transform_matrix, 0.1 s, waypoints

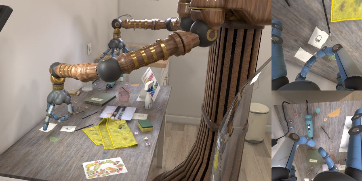R 561 -660 214, 0 0 -100, -55 84 0, 21, tips 0 -20 163, 144 0 160, 0 20 163, -146 0 157. L 795 106 56, 0 3 -100, -96 28 1, 9, tips 0 14 163, 137 0 165, 0 -15 163, -137 0 164. Base. Camera 342 1567 749, 3 -95 -33, -100 -4 3
right matrix: -0.837 -0.547 -0.004 0.561 -0.547 0.837 0.002 -0.660 0.002 0.003 -1.000 0.214; gripper: 0.021; thumb: 0.000 -0.020 0.163; index: 0.144 0.000 0.160; middle: 0.000 0.020 0.163; ring: -0.146 0.000 0.157
left matrix: -0.278 -0.961 0.001 0.795 -0.960 0.278 0.032 0.106 -0.031 0.008 -1.000 0.056; gripper: 0.009; thumb: 0.000 0.014 0.163; index: 0.137 0.000 0.165; middle: 0.000 -0.015 0.163; ring: -0.137 0.000 0.164
base: 0.000 0.000 0.000

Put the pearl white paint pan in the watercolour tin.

right matrix: -0.832 -0.555 -0.003 0.561 -0.555 0.832 0.003 -0.661 0.001 0.004 -1.000 0.214; gripper: 0.020; thumb: 0.000 -0.020 0.162; index: 0.147 0.000 0.156; middle: 0.000 0.020 0.162
left matrix: -0.628 -0.778 -0.024 0.723 -0.778 0.627 0.041 0.064 -0.017 0.045 -0.999 0.071; gripper: 0.000; thumb: 0.000 0.013 0.162; index: 0.138 0.000 0.164; middle: 0.000 -0.012 0.162
base: 0.000 0.000 -0.001
